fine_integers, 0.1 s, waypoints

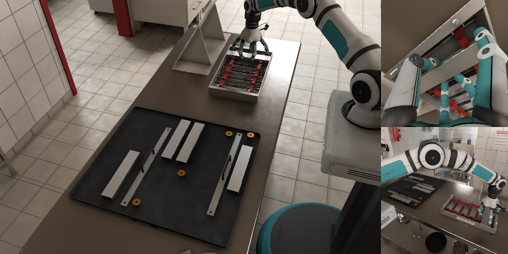R 536 -519 43, 0 2 -100, 0 100 2, 46, tips 0 -31 146, 89 -31 144, 18 25 146, -18 25 147, -90 -30 145. Base. Camera 278 907 933, 27 -67 -69, -94 -34 -4
53607,-51910,4263,-67,31365,366,4570,0,-3084,14635,8946,-3059,14421,1777,2531,14650,-1757,2529,14659,-8961,-2957,14460,0,0,0

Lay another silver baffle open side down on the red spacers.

53608,-51916,4279,-66,31365,369,5017,0,-3284,14635,8988,-3042,14471,2044,2694,14651,-2029,2696,14662,-8970,-2908,14455,-3,40,-5
